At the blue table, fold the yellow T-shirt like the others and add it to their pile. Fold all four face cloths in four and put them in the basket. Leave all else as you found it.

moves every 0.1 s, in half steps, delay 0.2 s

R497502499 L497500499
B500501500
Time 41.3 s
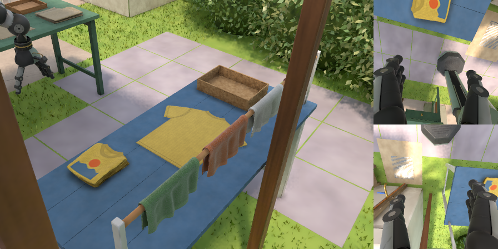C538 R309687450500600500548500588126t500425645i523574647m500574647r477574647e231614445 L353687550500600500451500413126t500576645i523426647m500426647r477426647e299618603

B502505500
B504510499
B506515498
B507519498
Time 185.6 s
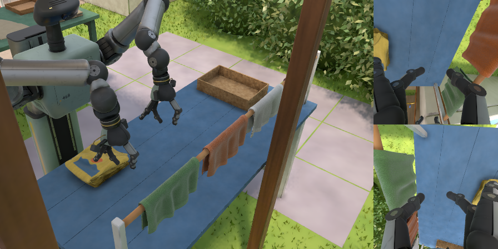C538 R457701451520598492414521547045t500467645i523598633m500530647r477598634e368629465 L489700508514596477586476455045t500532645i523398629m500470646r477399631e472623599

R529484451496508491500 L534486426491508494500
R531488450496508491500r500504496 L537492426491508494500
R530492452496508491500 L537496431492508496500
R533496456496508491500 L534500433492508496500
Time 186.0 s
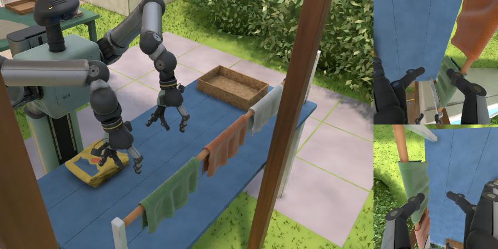C538 R463697440525596489419527552045t500467645i523598633m500530647r477597634e372630466 L496696492516594471582471451045t500532645i523398629m500470646r477399631e469626587

R529502461497506492500 L531502440492506496500
R525504466497506492500r500504497 L528504449494506495500
R522504473497506492500 L524506457495506496500
R519504478498504494500 L521506464495504496500
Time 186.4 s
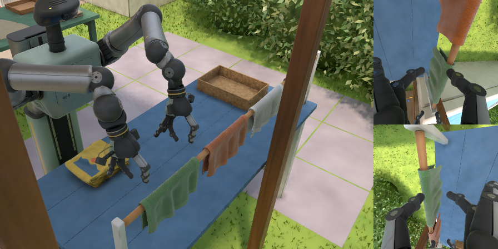C538 R470696429530594485423533555045t500467645i523598633m500530647r477597634e377633466 L504696477516592465579467448045t500532645i523398629m500470646r477399631e466632575

R515506483498504497500r500504496 L517506471495502496500
R513506487498504497500 L512506479496502498500
R507502493r500504497 L508502487
R503502498 L504502492499502498500
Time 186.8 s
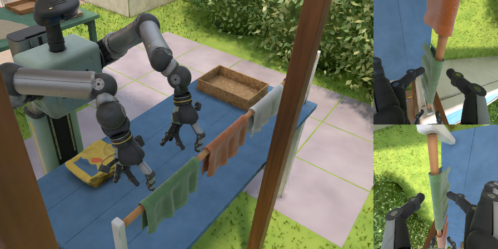C538 R474697424533593483427536557045t500467645i523598633m500530647r477600632e380636466 L508697469517591462577464447045t500532645i523398629m500470646r477399631e465637568

hold
hold
hold
hold
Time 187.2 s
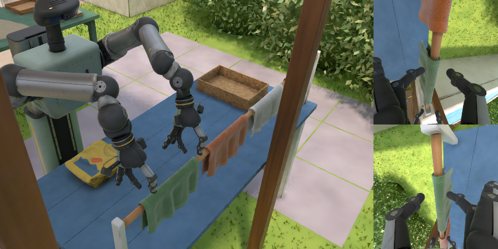C538 R475697423534593483427537558045t500467645i523598633m500530647r477603629e381636466 L509698467517591461576463446045t500532645i523398629m500470646r477399631e465638567

R498500501
L498500504
R498500504
hold
hold
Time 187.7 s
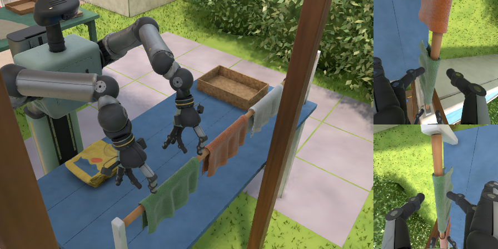C538 R475697423534593482427537558045t500467645i523598633m500530647r477603629e381636466 L509698468517591461576463446045t500532645i523398629m500470646r477399631e465637567

hold
R500504500t500502499m500497499r500499501 L498504501t500499500m500501500r500498498
R500508500t500506499i500503498m500492499r500497503 L498506501t500496499i500502502m500506499r500499499
R500514500t500502500i500504496m500498500r500499501 L498512497t500499500i500499500m500501500r500498498
R499518498m500501500 L498518494t500498500i500501500m500503500
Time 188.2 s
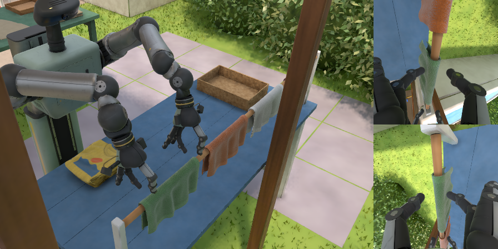C538 R475698423534593482427537558043t500468645i523598633m500529646r477603629e381636466 L509698468517591461576463446044t500531645i523398629m500470646r477400631e465638567

R498524497r500501499 L497522492t500501501i500499499m500498501r500496497
R499526496 L496522491
R501526497e501522484 L496522491r500498498
R501524497e501526484 L499522491i500497497
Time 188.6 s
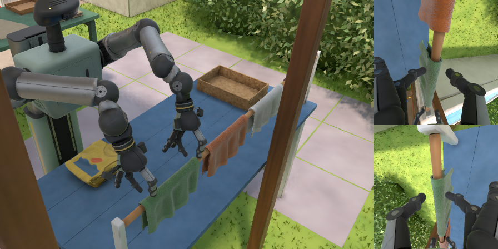C538 R475702422534593482427537558041t500470645i523602629m500528646r477601631e381639464 L509702466517591461576463446041t500530645i523400631m500472646r477399630e465640565

R499524496r500502498e502518489 L499522491
R498522497 L498520494
R499514498 L498512497i500497497e504516492
R498510501 L497508499
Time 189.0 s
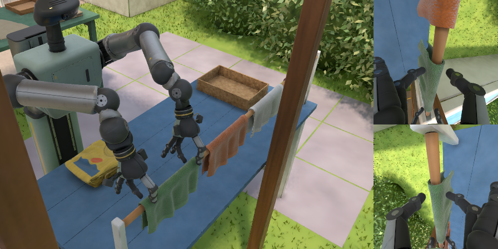C538 R475707421534593482427537558041t500470645i523602629m500529646r477601631e381642461 L509706463517591462576463446042t500531645i523400631m500471647r477398629e465643563

hold
R499502503
Rt500502500m500499501r500502498 Lt500498500i500498498m500502500
Rm500498500 Lt500497499m500504499
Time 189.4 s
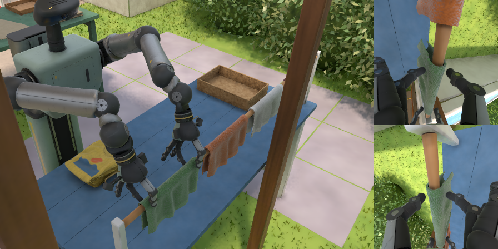C538 R475709420534593482427537558041t500470645i523602629m500529646r477601631e381643461 L509708463517591461576463446042t500531645i523400631m500471647r477398629e466644562

Rt500505499i500498502m500493499r500500499 Lt500494499i500500499m500509498r500504503
Rt500501500i500501500m500499500r500502498 Lt500499500i500497497m500501500r500499500
Rt500504499i500499501m500495499r500502498 Lt500496499i500498498m500504499r500501501
Rt500501500i500501499m500500501r500504496 Lt500499500i500495496m500499501r500498498
Ri500499500m500498500 Lm500501500
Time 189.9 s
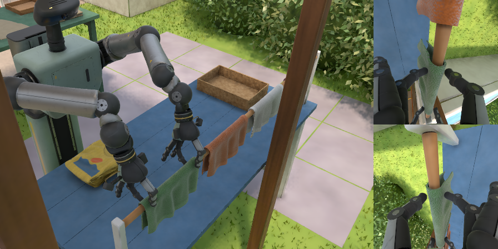C538 R475709421534593482427537558035t500472645i523602629m500525646r477598633e381643461 L509708463517591461576463446034t500528645i523402633m500476646r477399630e466644562

Rt500505499i500498502m500494499r500502498 Lt500496499i500497498m500506499r500502502
Rt500508498i500495504m500488496r500499501 Lt500492498i500503502m500512497r500505504
Rt500509498i500494505m500488496r500496503 Lt500492498i500507506m500512497r500506505
Ri500494505m500491497r500495504 L499502503t500493499m500510497r500506505
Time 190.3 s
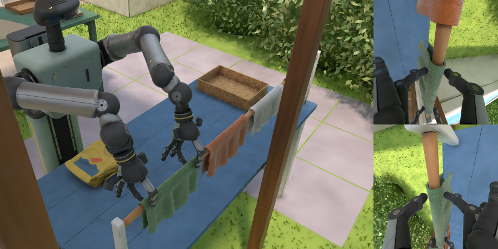C538 R475709421534593482427537558029t500475644i523601630m500521646r477598633e381643461 L509708463517591461576463446029t500525644i523399631m500479646r477399630e466644562

Rt500506499i500494505m500491498r500494504 Lt500493499i500506505m500510497r500506505
Rt500506499i500493505r500494504 Li500506505r500507505
Ri500493504m500491498 Lm500511497r500507505
Rt500507498i500493504m500490497r500495503 Lt500493498r500507504
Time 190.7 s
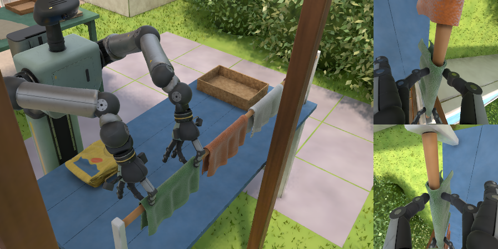C538 R475709421534593482427537558022t500478644i523594636m500518645r477592638e381643461 L509708463517591461576463446024t500522644i523406637m500480645r477406636e466644562

Ri500493504r500495503 Li500503502r500507504
R498500501i500493504r500495503 L499500503i500503502m500512496r500506504
Ri500493504r500496502 L498498504r500506503
R497498502t500507498i500493503 L498496504
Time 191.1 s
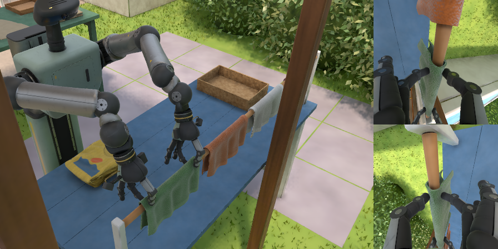C538 R475709421534593482427537558021t500479644i523586641m500518645r477586641e381643461 L509708463517591461576463446024t500522644i523411640m500480646r477414641e466644562

R497496502r500497501 L498494504r500502501
R498494504m500490497r500497501 L497492507r500503501
R498494504t500506498r500497501 L497492507t500493498
R498494504t500505499m500491498r500496502 L499496506t500493498
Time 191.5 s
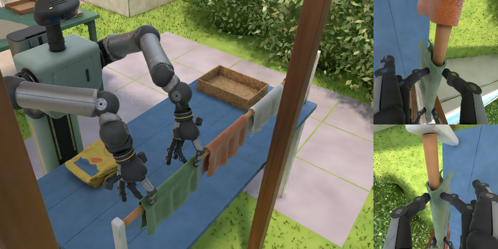C538 R475708421534593482427537558017t500481643i523578645m500516645r477582643e380642461 L508707463517591461576463446023t500521644i523413641m500481646r477419644e466643563

R497496502t500505499m500492498 L499498503m500510497r500502501
R497496502r500498501 L499498503t500495499r500501500
R497496502t500505499m500493498 L499498503t500495499
R498496504m500493498 L499498503m500507498
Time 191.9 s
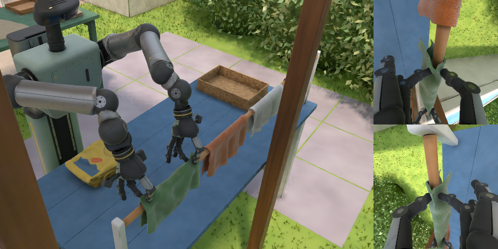C538 R474707421534593482427537558009t500485643i523578645m500511644r477578645e380642461 L508705464517591461576463446013t500517643i523413641m500487644r477422645e466643563

L498498504t500495499
R498498504t500505499m500494498 L498498504m500506499
R497496502m500494498 L498498504m500506499
L498498504t500495499
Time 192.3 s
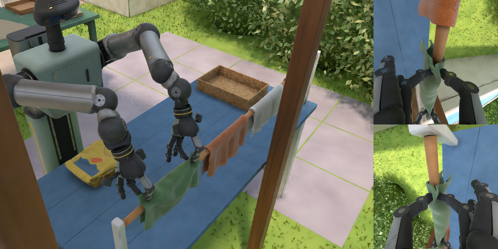C538 R474706421534593482427537558005t500486643i523578645m500509644r477578645e379641461 L508704464517591461576463446007t500515643i523413641m500490643r477423645e466642564

R497498502t500505499m500493498 L498498504m500506498
R498498504 L498498504t500495499m500506498
L498498504m500507498
R498498504t500506498m500492497 L498498504t500495499
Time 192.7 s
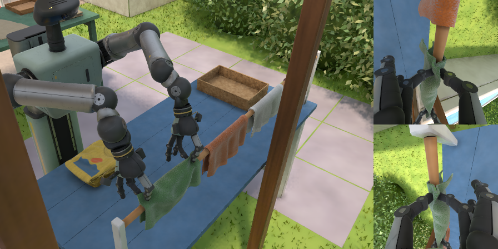C538 R474705421534593482427537558004t500487643i523578645m500509644r477578645e379641461 L508704464517591461576463446004t500513643i523413641m500492644r477423645e466641564

R497498502
R497498502 L499498503t500494498m500507497
R497498502 L498498504m500508497
L498498504t500494498
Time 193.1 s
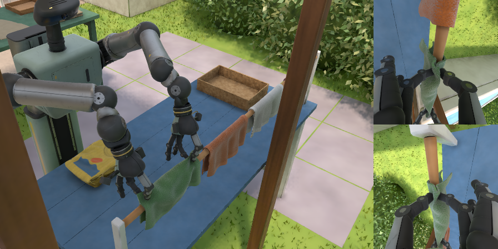C538 R474705421534593482427537558004t500487643i523578645m500509645r477578645e379640461 L508703464517591461576463446004t500513644i523413641m500492644r477423645e465641564

R499498503
hold
hold
hold
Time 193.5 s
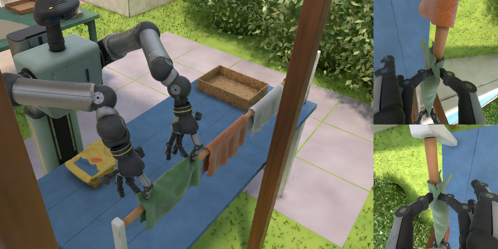C538 R473704422534593482427537558004t500488643i523578645m500509645r477578645e379640461 L508703465517591461576463446004t500513644i523413641m500492645r477423645e465641564

hold
R498498504 L499498503
R498496504 L499496503
R497494502 L498494504
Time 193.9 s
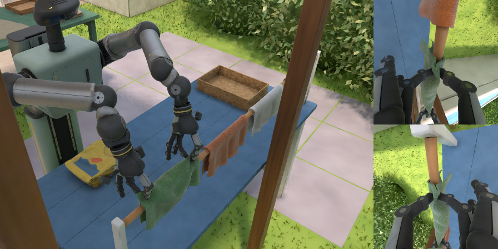C538 R473704422534593482427537558004t500488643i523578645m500509645r477578645e379640461 L508703465517591461576463446004t500513644i523413641m500492645r477423645e465641564

R498492501 L498492504
R498488504 L498488504
R498484504 L498484504501500502500
R495478503501500502500 L495480503
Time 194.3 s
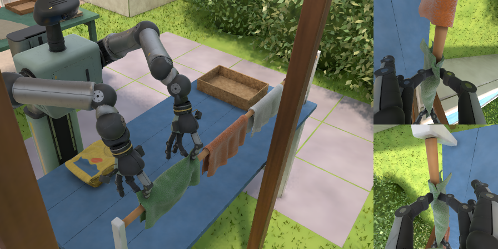C538 R473703422534593482427537558004t500488643i523578645m500509645r477578645e379639462 L508701465517591461576463446004t500513644i523413641m500492645r477423645e465640564

R495476503 L495476503t500494498
R496474505501500502500 L495474506503500501500
R495472506 L495472506
R493468507501500502500 L492468506503500501500m500509497
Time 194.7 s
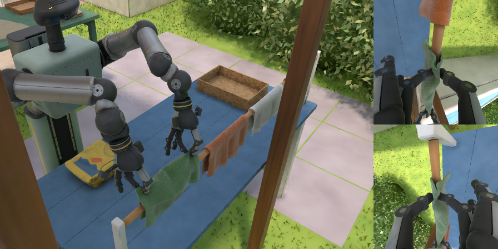C538 R473698422533593483427536558004t500488643i523578645m500509645r477578645e380637464 L507697465516591462576464446004t500513644i523413641m500492645r477423645e462639563

R491466508m500491496 L490464507
R488464511501500502500 L488464511503500501500t500493498
R486462512502500503500 L486462512504500502500m500509496
R483458514502500503500 L483460514
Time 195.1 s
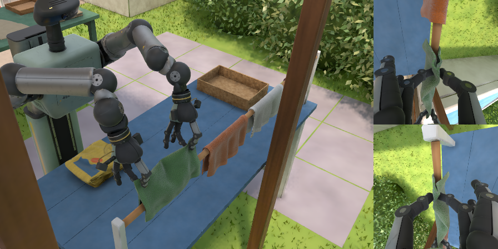C538 R471691423532593484427535558004t500488643i523578645m500509645r477578645e381634468 L506689466516592464576465445004t500513644i523413641m500492645r477423645e458637561

R482460517502500503500 L480458516503500501500m500510496
R478462520 L476462521504500502500t500493497
R473464524502500503500e486476519 L471466522504500502500
R468472524e475470517 L468472524
